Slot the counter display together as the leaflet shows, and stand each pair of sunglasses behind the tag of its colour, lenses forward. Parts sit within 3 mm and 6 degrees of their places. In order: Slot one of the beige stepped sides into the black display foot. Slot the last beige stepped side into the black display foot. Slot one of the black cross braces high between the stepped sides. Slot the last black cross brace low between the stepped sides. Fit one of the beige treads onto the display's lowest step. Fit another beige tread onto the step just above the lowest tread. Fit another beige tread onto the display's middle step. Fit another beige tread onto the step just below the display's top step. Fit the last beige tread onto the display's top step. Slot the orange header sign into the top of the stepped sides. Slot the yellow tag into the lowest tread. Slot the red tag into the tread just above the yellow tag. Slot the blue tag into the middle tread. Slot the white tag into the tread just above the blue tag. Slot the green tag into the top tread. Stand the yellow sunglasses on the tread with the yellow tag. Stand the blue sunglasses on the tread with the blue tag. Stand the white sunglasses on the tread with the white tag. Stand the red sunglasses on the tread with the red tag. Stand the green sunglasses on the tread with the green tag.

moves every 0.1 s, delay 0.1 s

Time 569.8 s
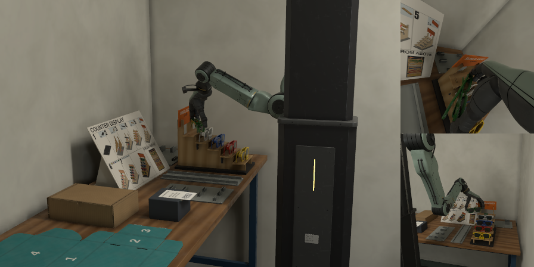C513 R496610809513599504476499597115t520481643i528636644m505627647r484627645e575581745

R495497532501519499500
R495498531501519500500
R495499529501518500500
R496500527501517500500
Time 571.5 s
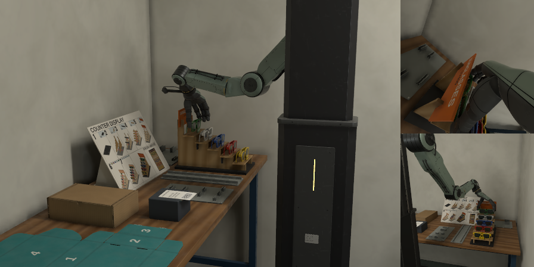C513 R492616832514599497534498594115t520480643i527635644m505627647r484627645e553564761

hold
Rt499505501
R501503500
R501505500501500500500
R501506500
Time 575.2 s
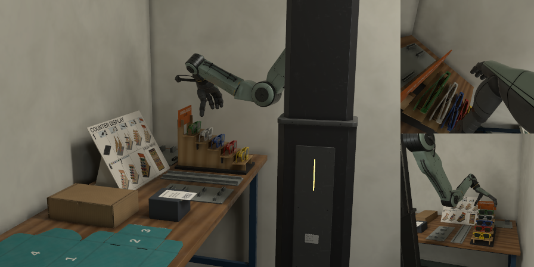C513 R507603827513599498534498594115t519468637i528643637m505644638r484644633e564573757

hold
hold
hold
hold
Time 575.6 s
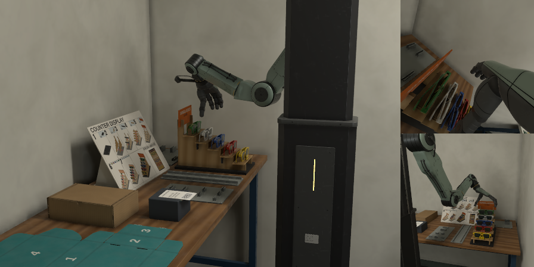C513 R507603827514599497534498594115t519468637i528643637m505644638r484644633e563573757

hold
hold
hold
hold
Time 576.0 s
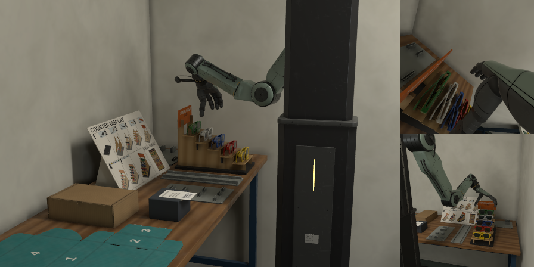C513 R507603827514599497534498594115t519468637i528643637m505644638r484644633e563573757

hold
hold
hold
hold
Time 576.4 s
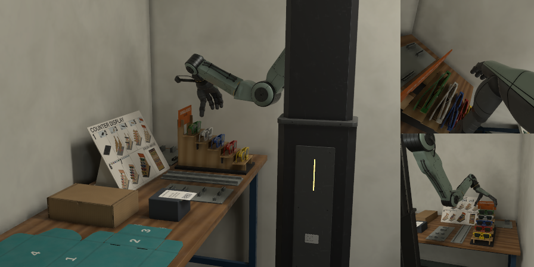C513 R507603827514599497534498594115t519468637i528643637m505644638r484644633e563573757

hold
hold
hold
hold
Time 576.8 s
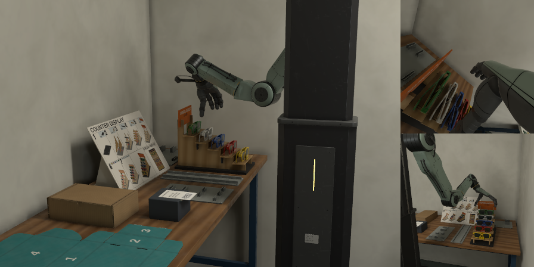C513 R507603827514599497534498594115t519468637i528643637m505644638r484644633e563573757

done
